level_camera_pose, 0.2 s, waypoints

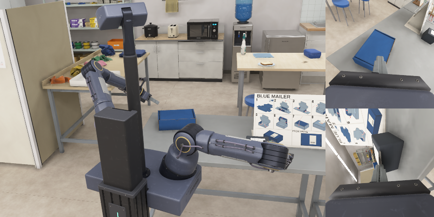R 468 828 1393, -15 24 96, -5 97 -25, 0. L -71 728 1829, 76 62 19, 35 -14 -93, 0. Base. Camera 912, -2 39 92, 100 5 0
R617707598485524596495597475000 L482682707576562519535486407000 B500500500

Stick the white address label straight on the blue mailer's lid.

R617706598485528595494596471000
